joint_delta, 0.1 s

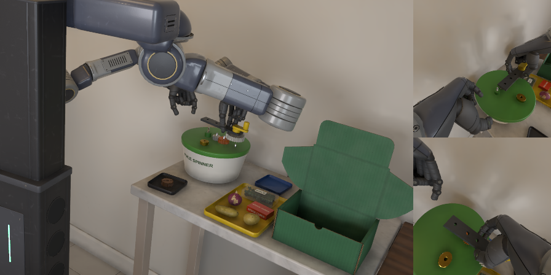R joints 64 74 -95 108 41 -71 63, 509 -267 1008, 1 0 -100, 97 -23 1, 27, tips 14 26 124, 23 68 125, 6 67 126, -10 43 56, -22 41 51. L joints 3 50 -39 65 61 -69 3, 549 -99 1013, -32 -41 -85, -78 63 -1, 32, tips 15 -14 124, 15 -79 125, 6 -44 74, -10 -40 66, -21 -39 59. Torso joints 668. Base. Camera -845 -640 1518, 88 29 -37, 35 -93 12

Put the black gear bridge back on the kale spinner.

R470496496461494503513485t500516496i500495499m500490496r500500500l501500501 L500500500501499500501501t500500500m500500499r500500500l500500499 B500500500
